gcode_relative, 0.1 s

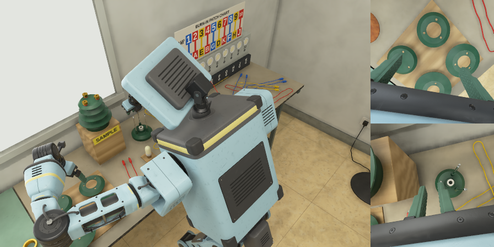R 601 14 222, 51 2 -86, 3 -100 0, 22. L 440 434 207, 12 -20 -97, -85 -53 1, 110. Base. Camera -432 550 1163, 55 -49 -68, -68 -73 -3

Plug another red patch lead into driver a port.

T1 G91 G1 X-8.6 Y11.3 Z-13.0 A0.0 B0.0 C-1.6 S21.7
